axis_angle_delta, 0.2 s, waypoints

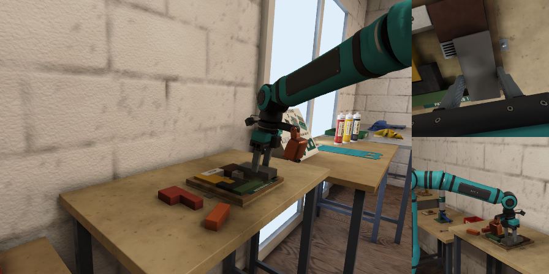R 534 -292 905, 13 0 -99, -3 -100 0, 59. Camera 187 400 1132, 64 -75 -17, -76 -65 3

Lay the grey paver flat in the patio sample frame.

position: 0.0 0.0 -1.1; rotation: -0.77 0.64 -0.08 0.5; gripper: 4.9
